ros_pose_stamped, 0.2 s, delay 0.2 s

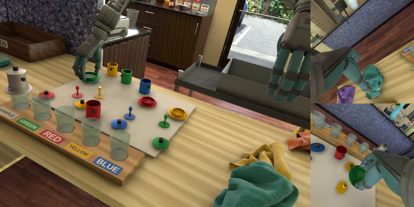R 460 -381 115, -1 0 -100, 99 -14 -1, 52, tips 15 11 125, 24 77 126, 6 78 125, -10 42 56. L 596 207 323, 0 0 -100, -100 0 0, 96, tips 15 12 123, 21 -106 124, 4 -106 125, -13 -107 122. Camera 1085 153 471, -81 -32 -49, -44 88 15
right_pose: {position: {x: 0.4597, y: -0.3812, z: 0.1151}, orientation: {x: -0.755, y: -0.656, z: 0.004, w: 0.001}}
right_gripper: {position: 0.0520}
right_thumb: {thumb_x: 0.0146, thumb_y: 0.0107, thumb_z: 0.1246}
right_index: {index_x: 0.0236, index_y: 0.0772, index_z: 0.1256}
right_middle: {middle_x: 0.0058, middle_y: 0.0781, middle_z: 0.1249}
right_ring: {ring_x: -0.0098, ring_y: 0.0423, ring_z: 0.0565}
left_pose: {position: {x: 0.5960, y: 0.2066, z: 0.3231}, orientation: {x: -0.707, y: 0.707, z: 0.001, w: 0.000}}
left_gripper: {position: 0.0960}
left_thumb: {thumb_x: 0.0151, thumb_y: 0.0120, thumb_z: 0.1231}
left_index: {index_x: 0.0211, index_y: -0.1057, index_z: 0.1242}
left_middle: {middle_x: 0.0040, middle_y: -0.1062, middle_z: 0.1253}
left_ring: {ring_x: -0.0125, ring_y: -0.1069, ring_z: 0.1216}

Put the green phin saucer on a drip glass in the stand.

right_pose: {position: {x: 0.5604, y: -0.3844, z: 0.1325}, orientation: {x: -0.755, y: -0.656, z: 0.004, w: 0.000}}
right_gripper: {position: 0.0370}
right_thumb: {thumb_x: 0.0156, thumb_y: 0.0264, thumb_z: 0.1235}
right_index: {index_x: 0.0226, index_y: 0.0683, index_z: 0.1244}
right_middle: {middle_x: 0.0058, middle_y: 0.0722, middle_z: 0.1238}
right_ring: {ring_x: -0.0098, ring_y: 0.0427, ring_z: 0.0557}
left_pose: {position: {x: 0.5961, y: 0.2065, z: 0.3235}, orientation: {x: -0.707, y: 0.707, z: 0.001, w: -0.001}}
